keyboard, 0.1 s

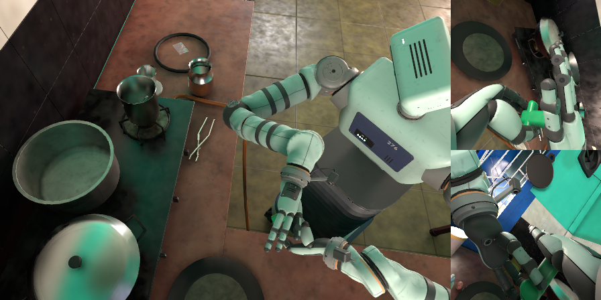R 154 659 181, -13 78 -61, -45 -60 -67, 25, tips 47 87 63, 22 120 81, 4 129 86. L 161 658 221, -46 -3 89, 58 -77 28, 25, tips 12 -20 104, 17 -56 106, 4 -59 105. Camera 934, 4 86 51, 100 -4 0

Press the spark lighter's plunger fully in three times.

R> f5 L> x15 thumb 1 1 1 middle 0 1 -1
